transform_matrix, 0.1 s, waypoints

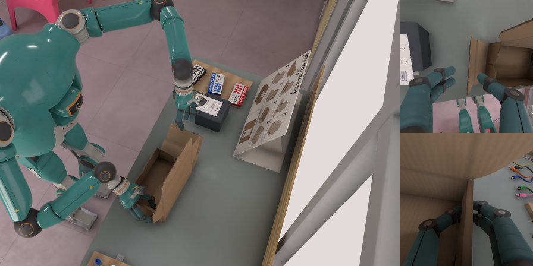R 560 -207 33, 77 -13 -62, 1 -98 22, 4, tips 0 -14 146, 12 9 145, -12 4 144. L 539 136 141, 15 -20 -97, -8 -98 19, 40, tips 0 29 146, 12 -28 146, -12 -28 146. Base. Camera 813 -632 1358, -14 52 -84, 93 36 6
right matrix: 0.634 0.008 0.773 0.560 0.175 -0.976 -0.133 -0.207 0.753 0.219 -0.620 0.033; gripper: 0.004; thumb: 0.000 -0.014 0.146; index: 0.012 0.009 0.145; middle: -0.012 0.004 0.144
left matrix: 0.985 -0.080 0.153 0.539 -0.049 -0.978 -0.200 0.136 0.166 0.190 -0.968 0.141; gripper: 0.040; thumb: 0.000 0.029 0.146; index: 0.012 -0.028 0.146; middle: -0.012 -0.028 0.146
base: 0.000 0.000 0.000

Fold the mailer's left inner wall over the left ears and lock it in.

right matrix: 0.620 0.000 0.785 0.560 0.184 -0.972 -0.146 -0.214 0.763 0.235 -0.603 0.031; gripper: 0.000; thumb: 0.000 0.014 0.130; index: 0.012 -0.009 0.137; middle: -0.012 -0.009 0.137
left matrix: 0.985 -0.076 0.154 0.542 -0.049 -0.983 -0.175 0.158 0.165 0.165 -0.972 0.131; thumb: 0.000 0.030 0.145
